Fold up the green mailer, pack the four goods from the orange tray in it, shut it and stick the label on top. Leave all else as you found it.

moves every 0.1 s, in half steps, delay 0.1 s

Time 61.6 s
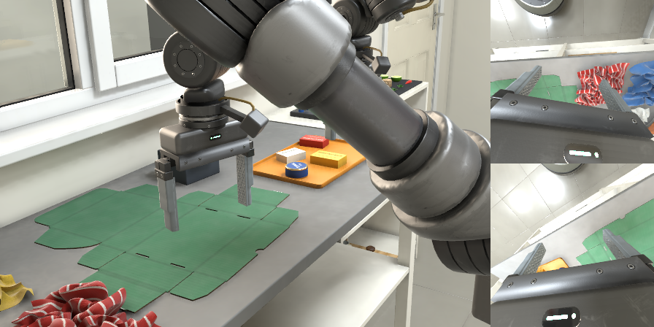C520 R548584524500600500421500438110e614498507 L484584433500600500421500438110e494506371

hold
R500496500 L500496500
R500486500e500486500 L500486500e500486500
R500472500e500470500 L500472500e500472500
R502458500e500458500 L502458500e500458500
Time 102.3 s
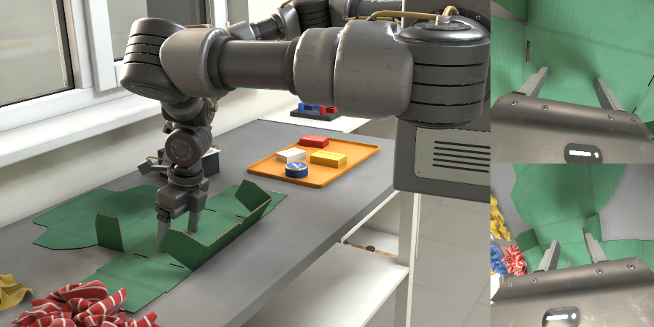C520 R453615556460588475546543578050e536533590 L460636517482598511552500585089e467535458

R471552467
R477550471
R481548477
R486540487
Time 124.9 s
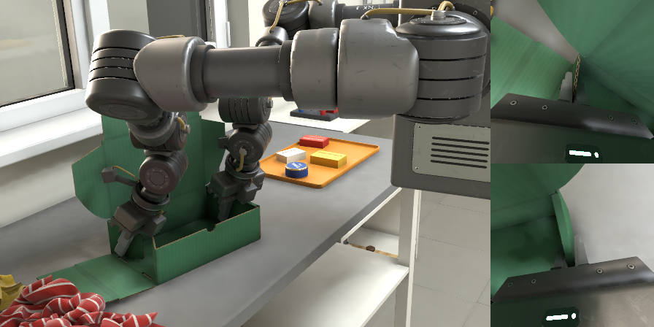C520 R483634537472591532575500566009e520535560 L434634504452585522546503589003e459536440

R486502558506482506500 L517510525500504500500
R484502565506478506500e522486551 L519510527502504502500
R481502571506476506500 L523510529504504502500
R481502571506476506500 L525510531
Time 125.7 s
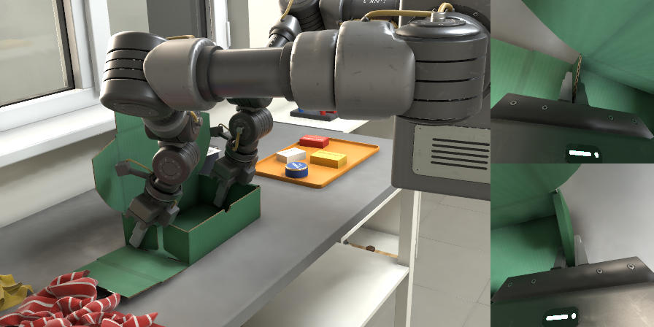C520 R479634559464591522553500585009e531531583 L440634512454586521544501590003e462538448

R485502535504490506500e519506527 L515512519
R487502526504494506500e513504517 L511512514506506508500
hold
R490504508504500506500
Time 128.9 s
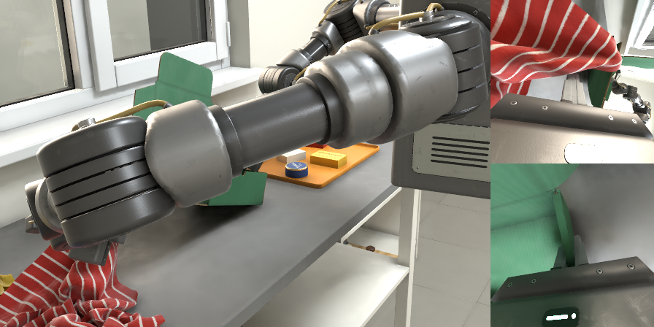C520 R480634572447584489542538582009e559540610 L439612479506554584527418550000e466547372

L498502500
hold
hold
L502500500
hold
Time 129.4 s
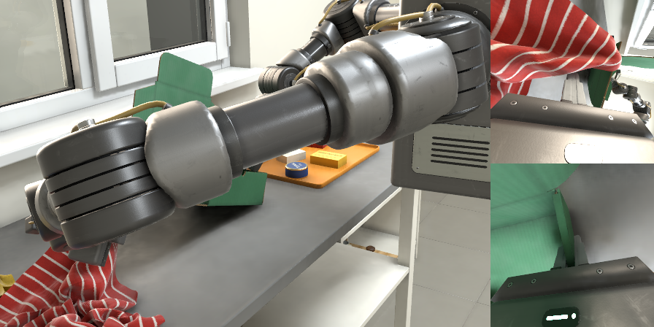C520 R480634572447584489543537582009e559539610 L439612479506554584528418550000e466547372

hold
L498500502
hold
hold
R498514498508502504500 L492476490484498507500
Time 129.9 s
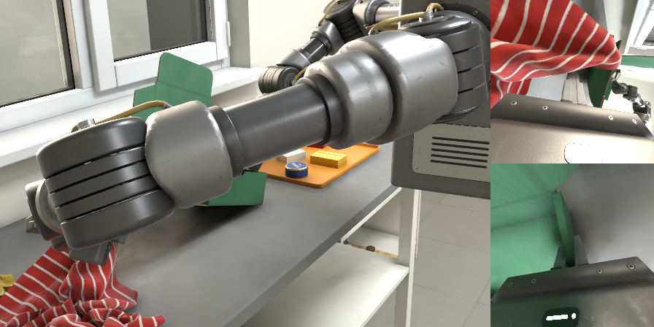C520 R480634572447584489543537582009e559539610 L439612479506554584528418550000e466547372

R498514498512500502500 L485454481465498517500
R498516498514500501500e475496483 L481456483453498522500
R498516498518500499500e469496479 L484480495447500522500
R498516498520500497500 L486506509445500522500
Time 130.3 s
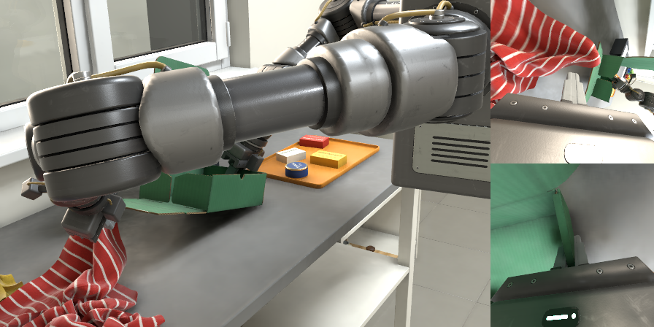C520 R480634572449586495544531584009e556538608 L437605476497572569535436568000e465536373

R498516498520500497500 L487528520443502520500
R498516498520500497500 L489540528443502520500
R498516498520500497500 L491546532443502520500e474464657
R498516500520498499500 L493544532447502520500
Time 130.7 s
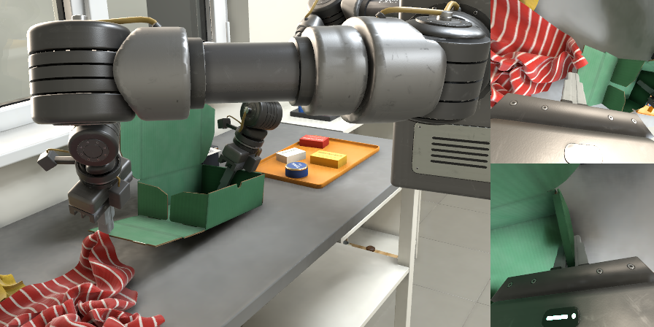C520 R480634572455589506546517587009e549535603 L435611479486592537543472586000e458527394

R498516500518498499500 L493536528453502518500
R498516500518498499500 L495524518472502511500
R498516500516498501500
R498516500514498501500 L498502500498500500500
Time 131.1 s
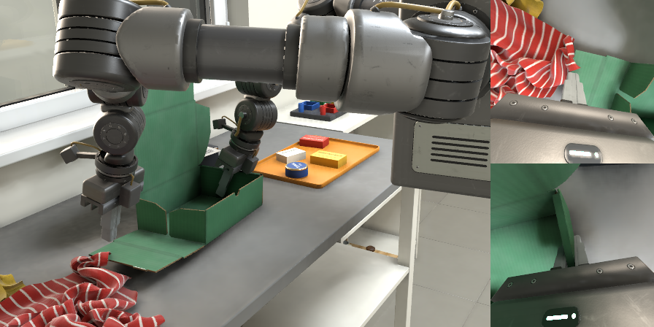C520 R480634572460591515546505589009e542533597 L434617484477597512545500589000e456523420

R498516500512498502500
hold
hold
R500516504
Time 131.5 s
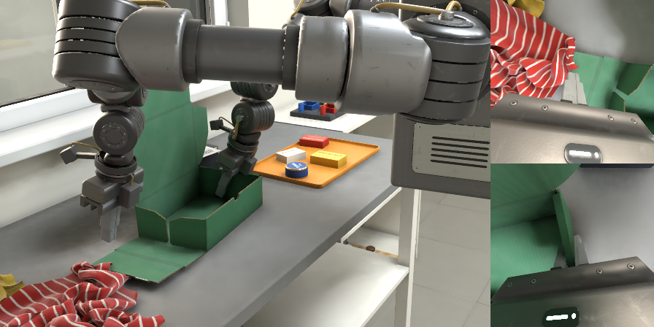C520 R479634571462591519546500589009e539532593 L434617484477597512545500589000e456523421

hold
hold
L494524508496500494500
L489546514493500486500
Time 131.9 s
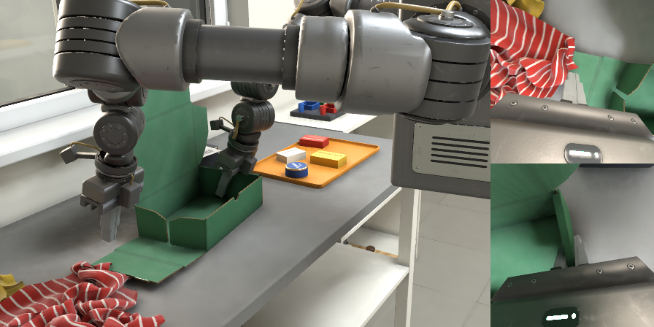C520 R480634571462591519546500589009e540532593 L433617484477597512545500589000e456523421

L485558515491500482500
L485554513491500484500
L492546510492500488500
L496534506
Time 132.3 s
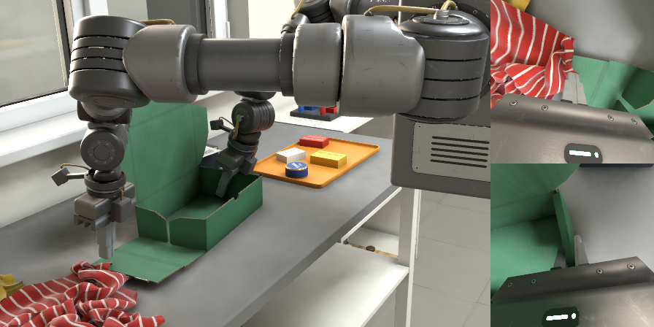C520 R480634571463591519546500589009e539532593 L431628486489599506545500589000e457530430

L496528504
L498528502500500500500
L498528502
L498524502
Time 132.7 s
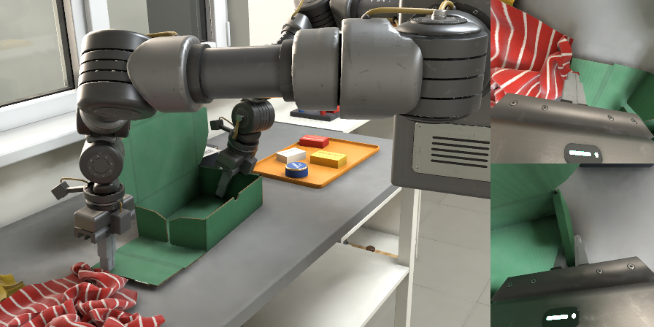C520 R480634571463591519546500589009e539532593 L431634487491599505545500589000e458535434

L500518502
L500514498
L496514492
L493514482
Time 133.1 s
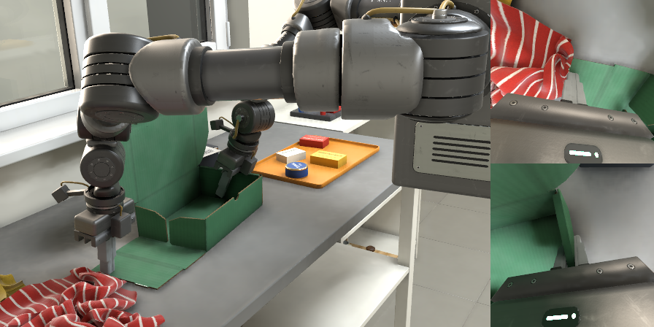C520 R480634571463591519546500589009e539532593 L430635487490599505545500589000e458536434

L487516473
L485516465
L482514459
L478514453
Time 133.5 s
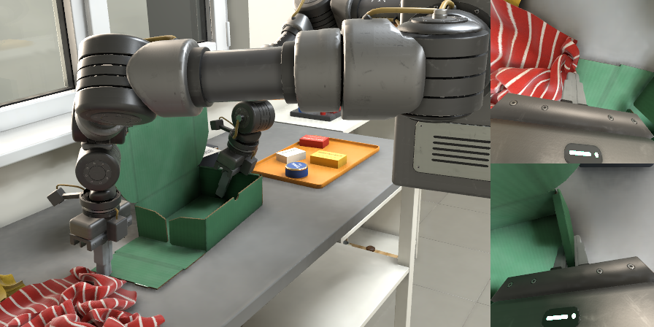C520 R480634571463591519546500589009e539532593 L429635483491599506546499589000e457536431

L478514453
L483506463
L485506461
L485502463e497490478
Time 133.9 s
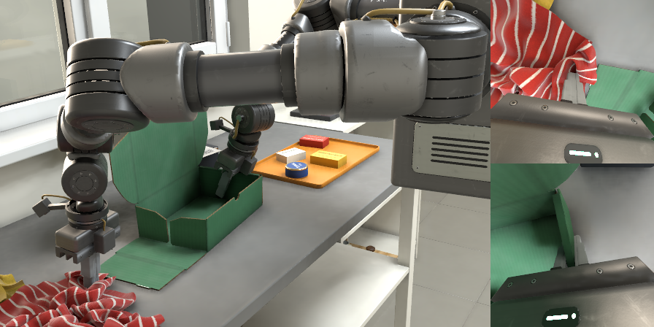C520 R480634571462591519545500589009e539532593 L426636475491599506545499589000e456536424

L491484476500500502500
L498462490502500504500
L504444498504500508500
L506438502506500506500
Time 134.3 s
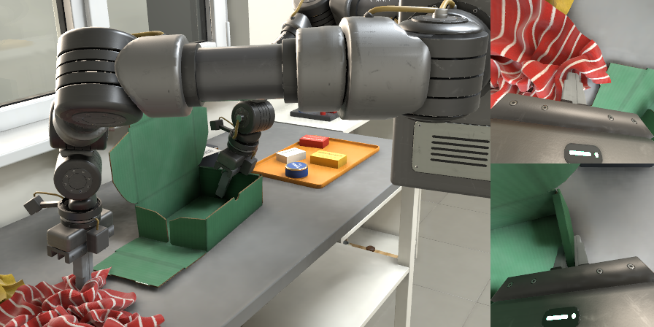C520 R480634571463591519546500589009e539532593 L424631470488599506545500589000e456533419

L510448506518498501500
L516462511532496493500
L522476513544496488500
L523480517551496484500
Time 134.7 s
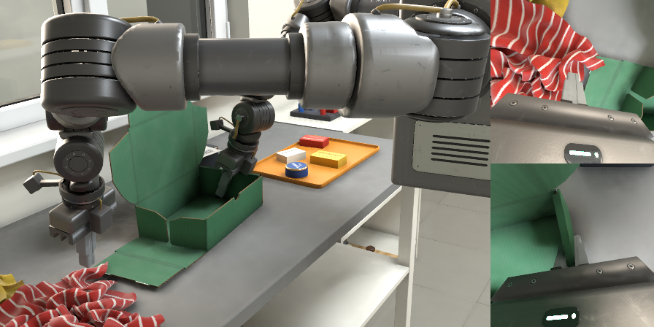C520 R480634571463591519546500589009e539532593 L427621471488597522544485589000e456527407

L525480519555496482500
L525480521555496482500
L525478521557494482500
L525478519557494482500
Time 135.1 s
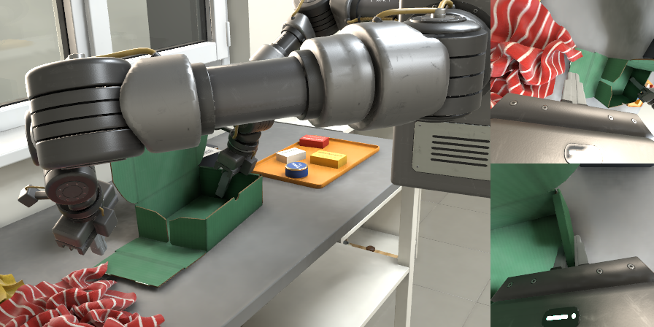C520 R480634571463591519546500589009e539532593 L433617475498583556537448577000e460535386

L525478517557496482500
L523478515553496482500e528548449
L516484511534498489500
hold
